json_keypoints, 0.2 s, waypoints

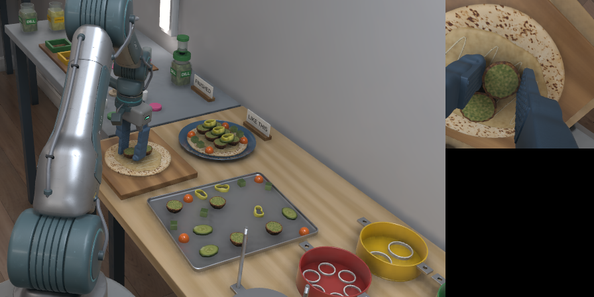R 522 368 47, -1 8 -100, -10 99 8, 37. Base. Camera -392 -594 868, 70 50 -52, 62 -78 9
{"arm": {"points": [523.6, 358.1, 166.8, 525.0, 339.8, 44.9, 519.6, 396.1, 49.6]}, "base": [0.0, 0.0, 0.000]}

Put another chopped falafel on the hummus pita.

{"arm": {"points": [523.6, 357.9, 164.9, 525.0, 341.2, 43.1, 519.8, 394.3, 47.6]}, "base": [0.0, -0.1, 0.000]}
